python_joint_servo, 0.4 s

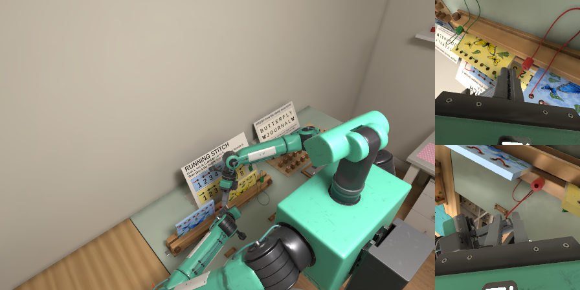R joints 65 23 -84 90 -88 69 -150, 527 34 170, -25 43 -87, 44 -75 -49, 18. L joints 38 43 -78 120 10 -44 -98, 493 37 148, 56 -57 -60, 32 82 -47, 3. Torso joints 788. Base. Camera -138 554 1279, 60 -45 -66, -63 -77 -5
right.servo_j([1.127, 0.396, -1.466, 1.563, -1.541, 1.205, -2.611])
right.gripper.move(0.018)
left.servo_j([0.658, 0.742, -1.363, 2.099, 0.176, -0.762, -1.709])
left.gripper.move(0.003)
torso.move(0.788)
base.move(0.000, 0.000, 0.000)

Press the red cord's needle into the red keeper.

right.servo_j([1.127, 0.399, -1.466, 1.569, -1.547, 1.201, -2.609])
right.gripper.move(0.000)
left.gripper.move(0.000)
